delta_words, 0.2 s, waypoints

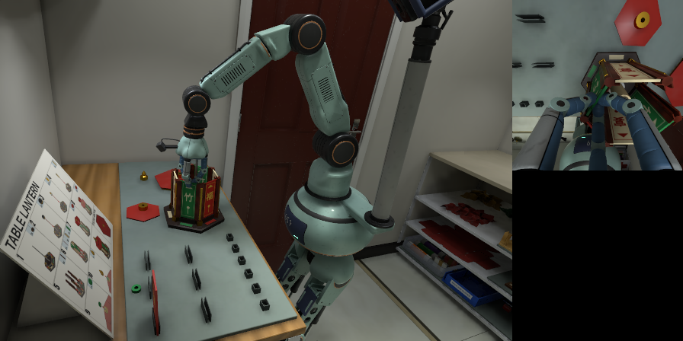R -145 456 885, -2 100 -1, 15 1 99, 0, tips 0 -10 146, 6 4 145, -5 4 146. Base. Camera 626, 5 40 91, 99 -13 0

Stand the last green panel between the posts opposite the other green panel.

R up 2 open 7t500495500i503503500m496503500 B500499500
